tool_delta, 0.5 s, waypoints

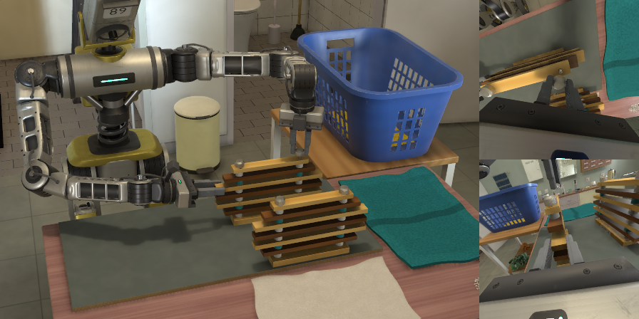R -50 982 1608, 95 11 29, 29 0 -96, 27. L 166 892 1658, 0 100 0, 97 0 -23, 25. Base. Camera 1112, 0 49 87, 100 -1 0

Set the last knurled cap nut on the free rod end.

R500500500500500500496 L510500501500500500495
